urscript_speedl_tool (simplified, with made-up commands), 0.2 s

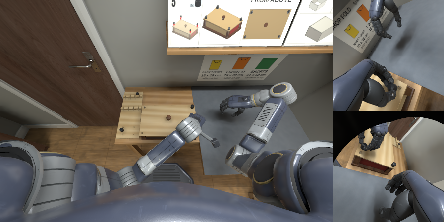R 336 576 317, 0 100 0, -92 0 38, 42, tips 15 18 124, 21 75 126, 4 76 126, -13 76 122, -27 78 110. L 152 596 233, 0 100 0, -57 0 -82, 14, tips 16 -31 124, 23 -60 125, 7 -59 125, -10 -43 56, -22 -42 51. Base. Head 0 60. Camera 723, 0 87 50, 100 0 0

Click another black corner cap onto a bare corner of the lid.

right: speedl(in_tool([0.000, 0.000, 0.000, 0.00, 0.00, 0.00]), a=5)
right: rq_move(142)
right: set_thumb([0.000, 0.000, 0.000])
right: set_index([0.000, 0.000, 0.000])
right: set_middle([0.000, 0.000, 0.000])
right: set_ring([0.000, 0.000, 0.000])
right: set_little([0.000, 0.000, 0.000])
left: speedl(in_tool([0.039, -0.014, 0.003, -0.02, -0.02, 0.06]), a=5)
left: rq_move(255)
left: set_thumb([0.000, 0.000, 0.000])
left: set_index([0.000, 0.000, 0.000])
left: set_middle([0.000, 0.000, 0.000])
left: set_ring([0.000, 0.000, 0.000])
left: set_little([0.000, 0.000, 0.000])
set_base([0.000, 0.000, 0.00])
set_head([0.00, 0.00])
